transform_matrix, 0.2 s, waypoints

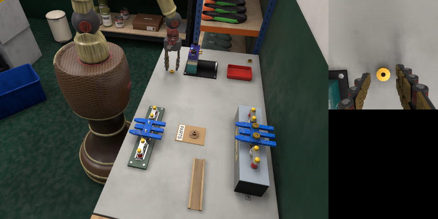R 433 137 845, 0 0 -100, -100 7 0, 44. Base. Camera 562 -970 1623, -11 69 -72, 99 16 0
matrix: -0.066 -0.998 0.000 0.433 -0.998 0.066 -0.001 0.137 0.001 0.000 -1.000 0.845; gripper: 0.044
base: 0.000 0.000 0.000

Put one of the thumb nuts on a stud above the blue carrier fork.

matrix: -0.067 -0.998 0.001 0.433 -0.998 0.067 -0.002 0.137 0.002 -0.001 -1.000 0.830
